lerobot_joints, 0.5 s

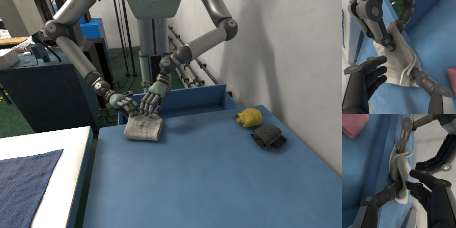R joints 26 55 -84 91 26 8 53, 546 -184 872, 74 61 -29, 23 18 96, 3, tips 0 -3 140, 23 30 147, 0 17 143, -23 30 147. L joints 51 19 -86 89 -22 -40 75, 568 -108 891, 51 -46 -73, -54 49 -68, 49, tips 0 34 145, 23 -33 146, 0 -32 146, -23 -33 146. Torso joints 861. Base. Camera 1197 -132 1378, -77 14 -62, 20 98 -2
{"right_j1.pos": 26.3, "right_j2.pos": 54.9, "right_j3.pos": -83.6, "right_j4.pos": 90.9, "right_j5.pos": 26.4, "right_j6.pos": 8.3, "right_j7.pos": 53.5, "right_grip.pos": 2, "right_thumb_x.pos": 0.0, "right_thumb_y.pos": -3.1, "right_thumb_z.pos": 140.4, "right_index_x.pos": 23.0, "right_index_y.pos": 30.0, "right_index_z.pos": 147.1, "right_middle_x.pos": 0.0, "right_middle_y.pos": 17.3, "right_middle_z.pos": 142.7, "right_ring_x.pos": -23.0, "right_ring_y.pos": 30.1, "right_ring_z.pos": 146.9, "left_j1.pos": 50.6, "left_j2.pos": 19.4, "left_j3.pos": -86.1, "left_j4.pos": 89.1, "left_j5.pos": -22.0, "left_j6.pos": -40.2, "left_j7.pos": 75.4, "left_grip.pos": 39, "left_thumb_x.pos": 0.0, "left_thumb_y.pos": 34.4, "left_thumb_z.pos": 144.8, "left_index_x.pos": 23.0, "left_index_y.pos": -33.0, "left_index_z.pos": 146.4, "left_middle_x.pos": 0.0, "left_middle_y.pos": -32.5, "left_middle_z.pos": 146.4, "left_ring_x.pos": -23.0, "left_ring_y.pos": -32.5, "left_ring_z.pos": 146.3, "t1.pos": 860.6, "forward.pos": 0.0, "left.pos": 0.0, "turn_left.pos": 0.0}

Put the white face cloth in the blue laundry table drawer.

{"right_j1.pos": 26.3, "right_j2.pos": 54.9, "right_j3.pos": -83.6, "right_j4.pos": 90.8, "right_j5.pos": 26.4, "right_j6.pos": 8.3, "right_j7.pos": 53.5, "right_grip.pos": 0, "right_thumb_x.pos": 0.0, "right_thumb_y.pos": 6.7, "right_thumb_z.pos": 134.4, "right_index_x.pos": 23.0, "right_index_y.pos": 30.3, "right_index_z.pos": 146.9, "right_middle_x.pos": 0.0, "right_middle_y.pos": 4.3, "right_middle_z.pos": 137.7, "right_ring_x.pos": -23.0, "right_ring_y.pos": 30.4, "right_ring_z.pos": 146.7, "left_j1.pos": 51.1, "left_j2.pos": 17.5, "left_j3.pos": -83.7, "left_j4.pos": 87.1, "left_j5.pos": -29.2, "left_j6.pos": -40.7, "left_j7.pos": 78.7, "left_grip.pos": 39, "left_thumb_x.pos": 0.0, "left_thumb_y.pos": 34.5, "left_thumb_z.pos": 144.7, "left_index_x.pos": 23.0, "left_index_y.pos": -33.2, "left_index_z.pos": 146.4, "left_middle_x.pos": 0.0, "left_middle_y.pos": -32.7, "left_middle_z.pos": 146.4, "left_ring_x.pos": -23.0, "left_ring_y.pos": -32.8, "left_ring_z.pos": 146.3, "t1.pos": 860.6, "forward.pos": 0.0, "left.pos": -0.1, "turn_left.pos": 0.0}
